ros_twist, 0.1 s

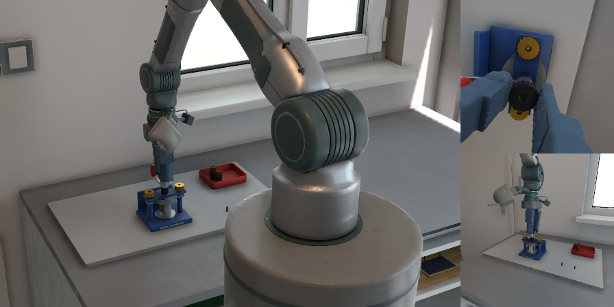R 596 41 143, -9 0 -100, -99 13 9, 26. Base. Camera -915 680 977, 80 -43 -43, -47 -88 1

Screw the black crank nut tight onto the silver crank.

twist: {linear: {x: 0.008, y: 0.028, z: -0.001}, angular: {x: 0.01, y: 0.01, z: -2.19}}
gripper: {position: 0.017}
cmd_vel: {linear: {x: 0.000, y: 0.000}, angular: {z: 0.00}}
